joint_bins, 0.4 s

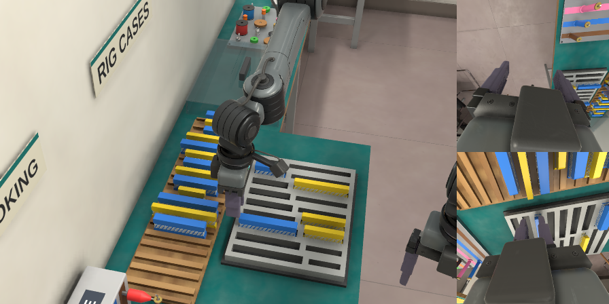R joints -15 -2 -9 95 23 -79 60, 323 -200 88, 0 0 -100, -96 -27 0, 24. L joints 3 0 -5 99 -1 -102 6, 448 209 228, 0 0 -100, 0 -100 0, 94. Torso joints 684. Base. Camera 1081 187 953, -67 -36 -65, -48 88 1

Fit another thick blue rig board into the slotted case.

153 123 176 107 104 125 105 65 128 128 128 128 128 128 128 255 128 128 128 128
